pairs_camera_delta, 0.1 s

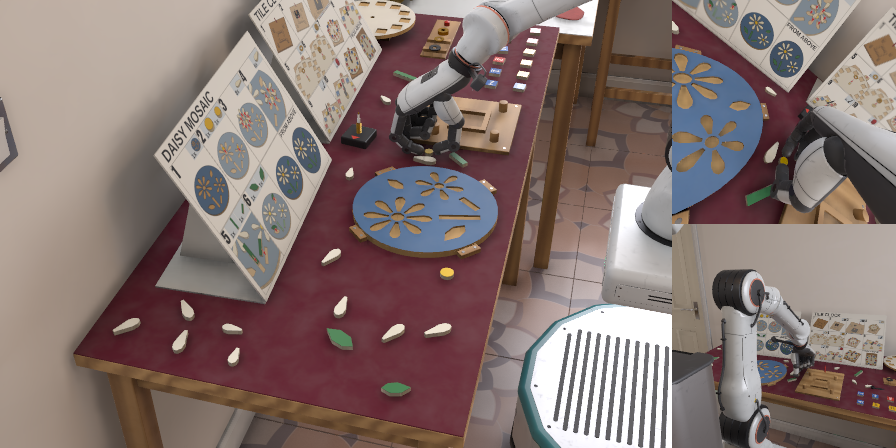R 184 -138 1761, 15 80 58, -96 -1 27, 5, tips 24 47 154, 26 85 157, 9 62 106, -14 57 94, -30 56 85. Base. Camera 969, -3 -79 -61

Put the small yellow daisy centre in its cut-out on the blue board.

grip=-4 thumb thumb_x=+0 thumb_y=+2 thumb_z=+0 index index_x=+0 index_y=-5 index_z=+0 middle middle_x=+0 middle_y=+1 middle_z=+0 ring ring_x=+0 ring_y=+0 ring_z=+0 little little_x=+1 little_y=+0 little_z=+0
